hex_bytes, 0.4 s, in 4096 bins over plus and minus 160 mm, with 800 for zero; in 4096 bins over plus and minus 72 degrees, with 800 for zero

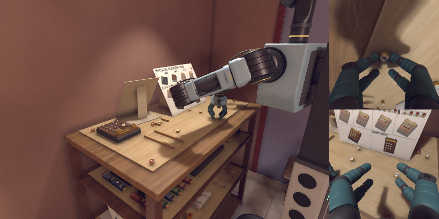R 392 269 1222, -76 61 24, 30 0 95, 48, tips 19 -32 131, 19 32 131, -19 32 131, -19 -31 131. L 295 388 1022, 5 97 24, -97 0 23, 18, tips 19 18 131, 19 -16 131, -19 -17 131, -19 17 131. Base. Camera 418, 0 33 95, 100 0 0

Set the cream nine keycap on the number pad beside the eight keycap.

80080080080080080091A800800800800800800800800800800800800800800800800800800D7C8008198028007EC7F680083B8008007B1800800800800
